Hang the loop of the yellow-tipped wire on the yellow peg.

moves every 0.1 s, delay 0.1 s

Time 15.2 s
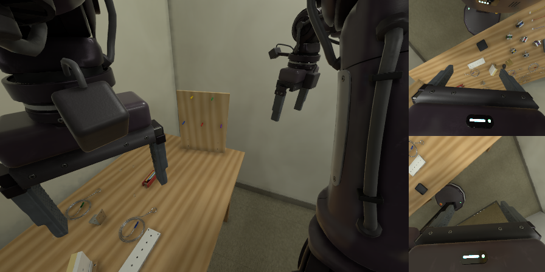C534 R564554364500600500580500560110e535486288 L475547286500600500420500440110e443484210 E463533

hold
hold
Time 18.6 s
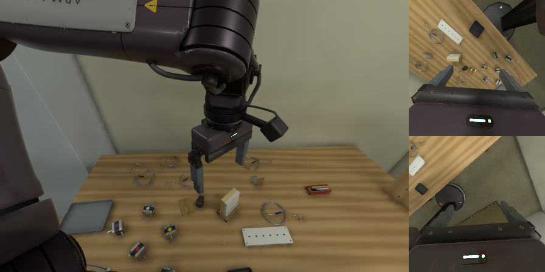C538 R652552231500600500588500453110e570484225 L512571311501600495423498436110e435498304 E528537

L471521528499470499492
L471522529500470500500
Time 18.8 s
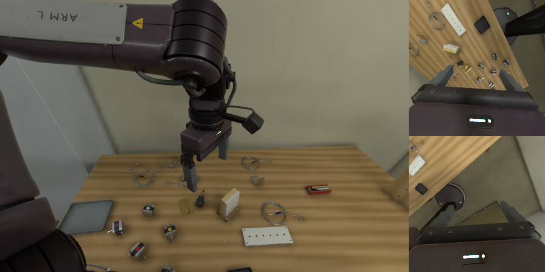C538 R652552231500600500588500453110e570484226 L504577319504600494445497417110e429502305 E528537

L472522529500470500486
L472521528500469499500
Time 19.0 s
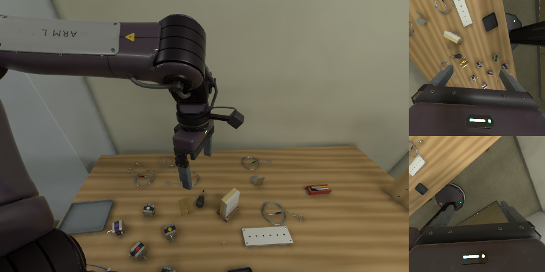C538 R652552231500600500588500453110e570484225 L498582325505600495466497406107e423507307 E528537

L472521528500469499490
L472521528500470499500e482520502
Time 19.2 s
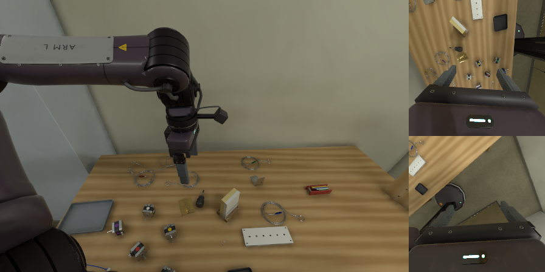C538 R652552231500600500588500453110e570484225 L492587332507600495490496401090e418512308 E528537

L472521529500470499494e483519500
L473521529500470499500e485519500
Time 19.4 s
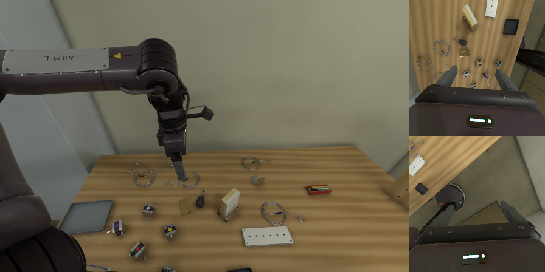C538 R652552231500600500588500453110e570484225 L487591337509600496507496400090e413517309 E528537

L473521528500470499494
L473521528501469499500
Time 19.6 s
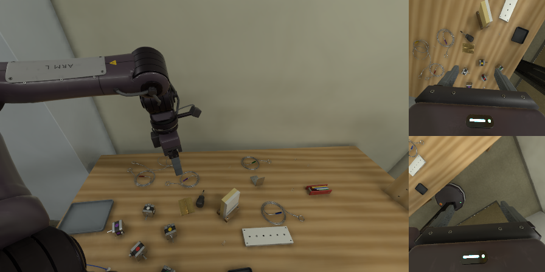C538 R652552231500600500588500453110e571484225 L480597345511599499536495407078e409522309 E528537

L472521528501469499494e488526502
L472521528501470499500
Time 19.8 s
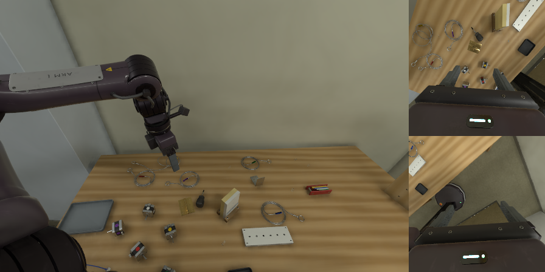C538 R652552231500600500588500453110e571484225 L475601350511599501552495415078e406527308 E528537

L473521529501470499495
L473520529501469499500e495518502
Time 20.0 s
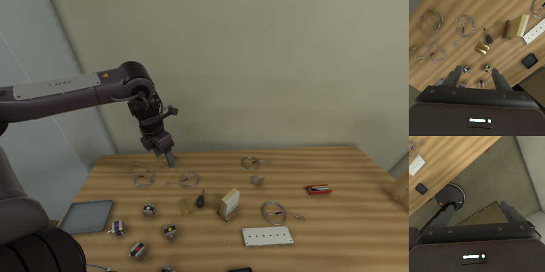C538 R652552231500600500588500453110e571484225 L468607358512599504575494434067e403533308 E528537

L473521528502469499494
L473521527502470500500
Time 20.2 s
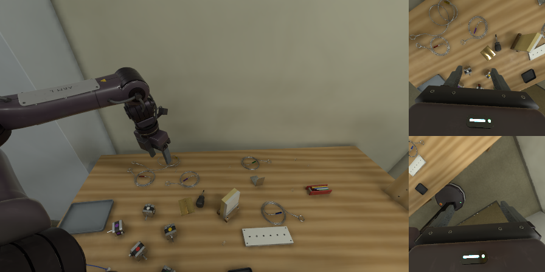C538 R652552231500600500588500453110e571484225 L461612365511599507589493454061e402537309 E528537

L473520527501470500494e501510504
L474520528502470499500e502512505
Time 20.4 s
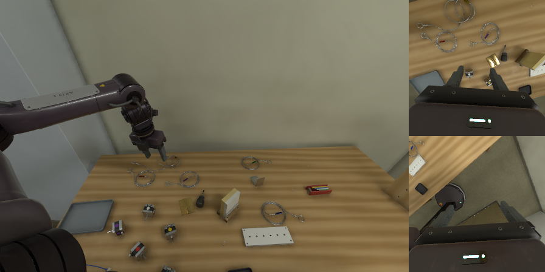C538 R652552231500600500588500453110e571484225 L455617371509599510597494476055e401540309 E528537

L473520527502470499494e503511506
L473520527502469500500e506507508
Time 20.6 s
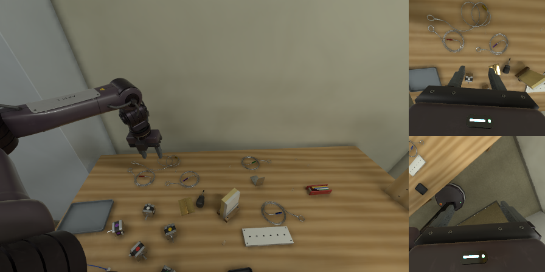C538 R652552231500600500588500453110e571484225 L449622378507599513600493500049e401543309 E528537

L473521526502469500494e509505510
L475520526502470500500
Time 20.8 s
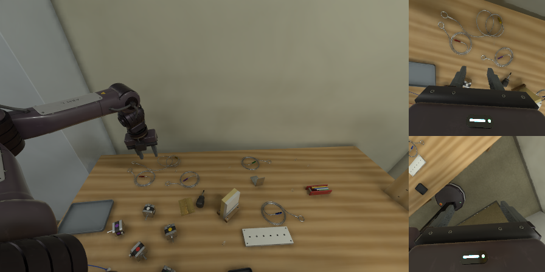C538 R652552231500600500588500453110e571484225 L443627384504599515597493524043e402545311 E528537

L474519526502470500494
L474520526502470501500
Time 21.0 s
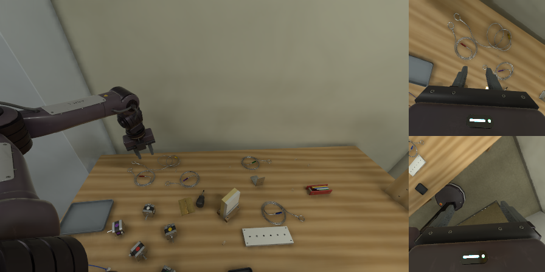C538 R652552231500600500588500453110e571484225 L439631388501599516591493541043e404546313 E528537

L474520526502470501496e520511518
L475520525502470500500
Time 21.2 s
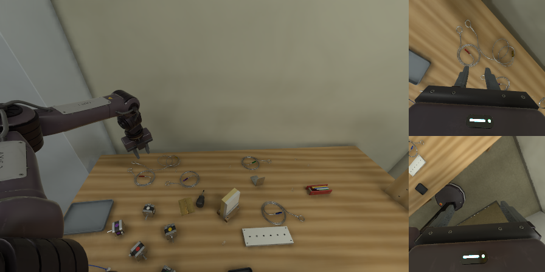C538 R652552231500600500588500453110e571484225 L431637396495598517575493565033e408546317 E528537

L475521523502470500500
L478518522502472501500
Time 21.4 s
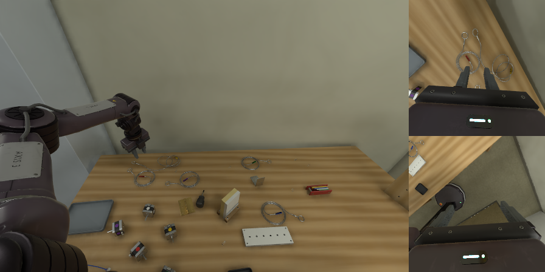C538 R652552231500600500588500453110e571484225 L425642401491598516558492581033e413550320 E528537

L480516519501475501500
L485512515501480501500
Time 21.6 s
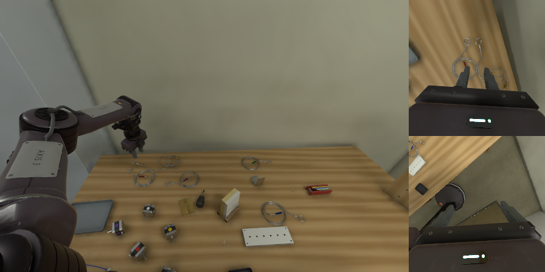C538 R652552231500600500588500453110e571484225 L421645405488598515544491590033e419553325 E528537

L489508510501486501500
L495503505501493501500
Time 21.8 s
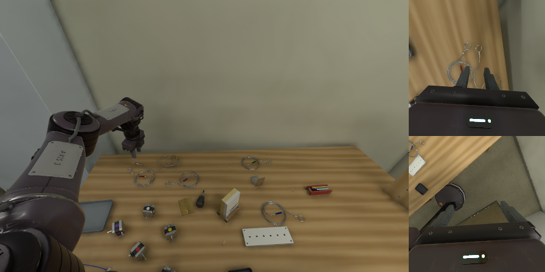C538 R652552231500600500588500453110e571484225 L417649409485598513528491596033e428557328 E528537

L499500500
hold
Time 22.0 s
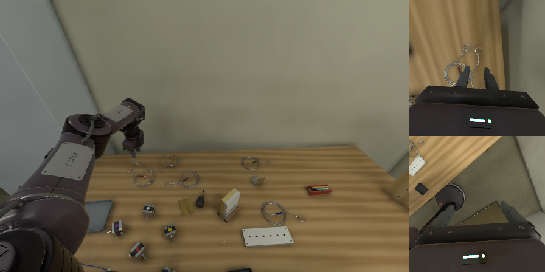C538 R652552231500600500588500453110e570484225 L415650411484598513522491597033e432560330 E528537

hold
hold
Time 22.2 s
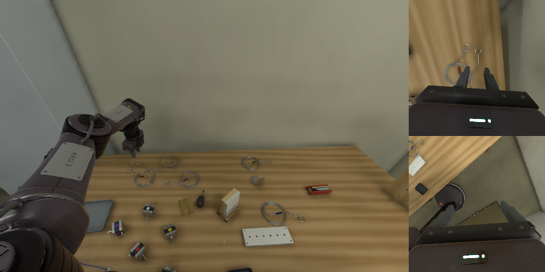C538 R652552231500600500588500453110e570484225 L415650411484598513522491597033e432560330 E528537

hold
L501498497
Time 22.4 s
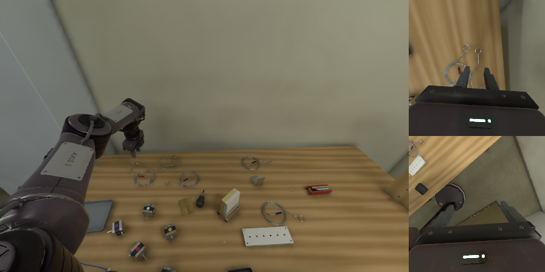C538 R652552231500600500588500453110e571484225 L415650411484598513522491597033e432560330 E528537

L501497496
hold
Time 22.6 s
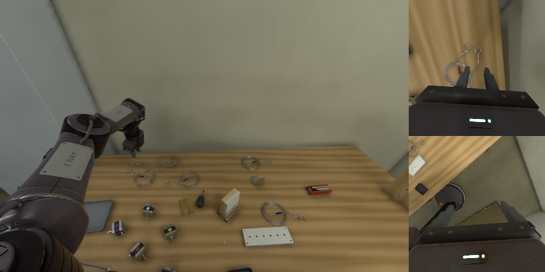C538 R652552231500600500588500453110e570484225 L416650411484598513523491597033e432560330 E528537

hold
hold
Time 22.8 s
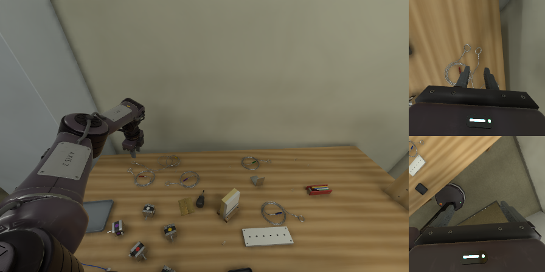C538 R652552231500600500588500453110e571484225 L415649411484598513522491597033e431559330 E528537

L501512499505496504486
L500525501510493508500
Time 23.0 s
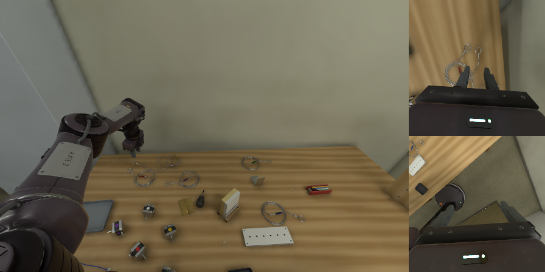C538 R652552231500600500588500453110e571484225 L416649411484598513522491597033e431559330 E528537

L497532503511493508500
L495532505510494507500
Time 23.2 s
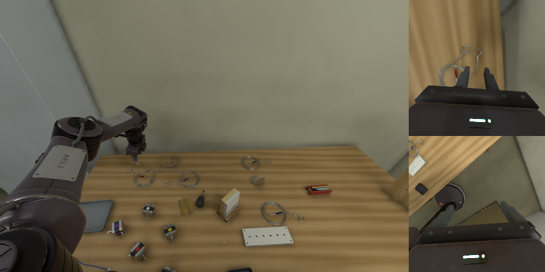C538 R652552231500600500588500453110e570484225 L415657411475595521517483597033e428561328 E528537

L496520503506497504500
hold
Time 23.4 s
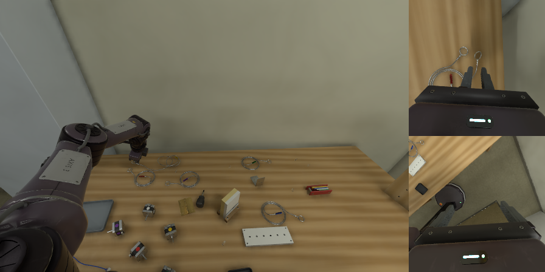C538 R652552231500600500588500453110e571484225 L414664413470592525514478597019e429565328 E528537

hold
L500498498
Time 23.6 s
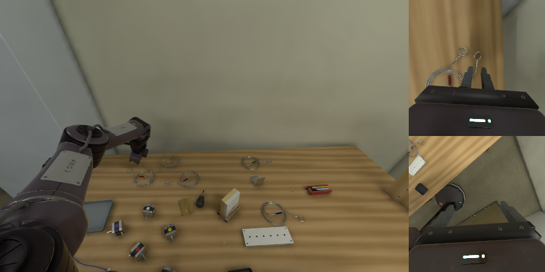C538 R652552231500600500588500453110e570484225 L414665413470592526514477596019e429566328 E528537

hold
hold
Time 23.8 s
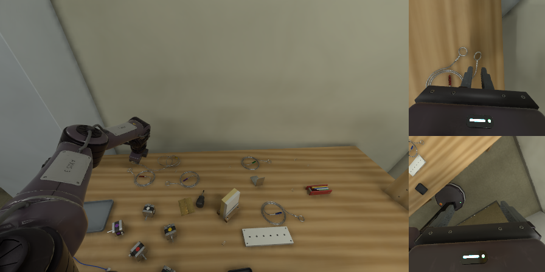C538 R652552231500600500588500453110e570484225 L414664413470592526514477596019e429566328 E528537

hold
L499502499501501498497
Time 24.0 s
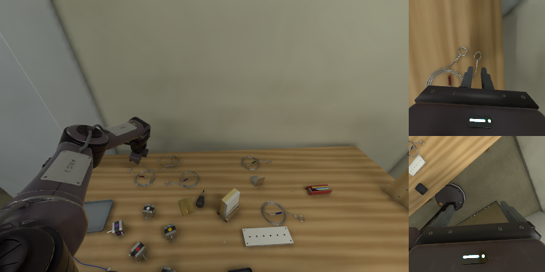C538 R652552231500600500588500453110e571484225 L414665413470592526514477596019e429566328 E528537

L498505501502502496500
L496508502502502495500
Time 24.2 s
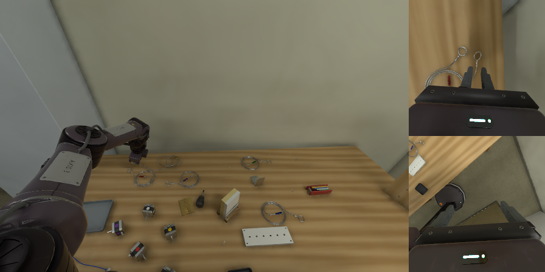C538 R652552231500600500588500453110e570484225 L414665413471592527514476596019e428567328 E528537

L496510503502502494500
L496512504502502495500
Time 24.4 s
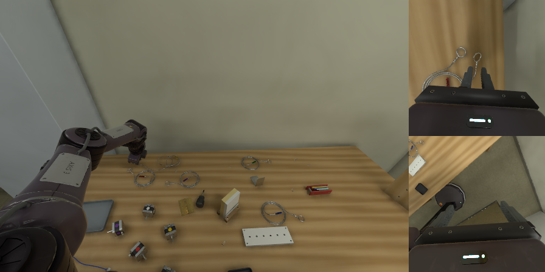C538 R652552231500600500588500453110e571484225 L413668414476593529515474595017e428568328 E528537

L497511504
L499508502501501499500
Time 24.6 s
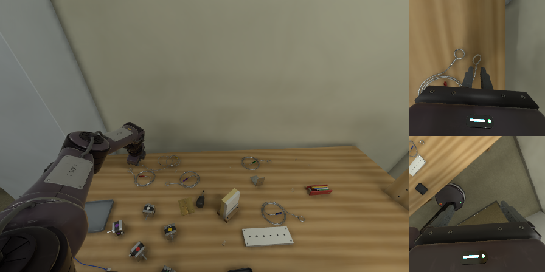C538 R652552231500600500588500453110e571484225 L412670415479593530515473595016e429571327 E528537

L500505500
L499502499
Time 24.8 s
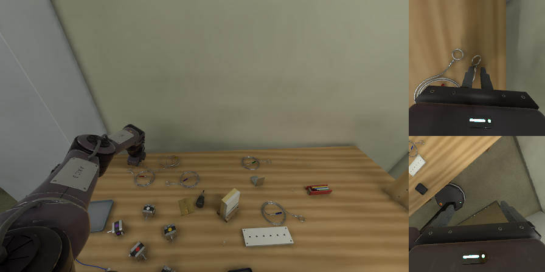C538 R652552231500600500588500453110e571484225 L412673416480593531515472595016e431573327 E528537

hold
hold
